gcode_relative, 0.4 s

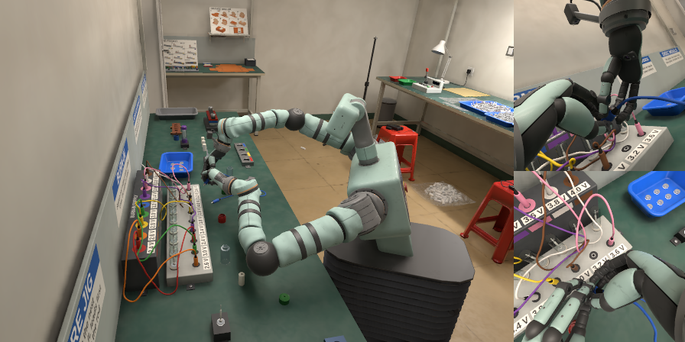R 691 78 133, -16 70 -69, 69 -42 -59, 16, tips 13 25 105, 20 53 105, 5 55 105. L 688 92 131, 67 -42 -61, -70 -8 -71, 7, tips 12 -28 104, 20 -48 105, 5 -47 105. Base. Camera 207 1131 747, 24 -86 -45, -95 -30 5

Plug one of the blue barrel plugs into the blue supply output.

T1 G91 G1 X0.0 Y0.0 Z0.0 A0.0 B0.0 C0.0 S0.0
T1 M100 (thumb) -0.4 3.0 0.1
T1 M100 (index) 0.1 -6.5 0.2
T1 M100 (middle) 0.0 -5.8 0.1
T2 G91 G1 X0.0 Y0.0 Z0.0 A0.0 B0.0 C0.0 S0.0
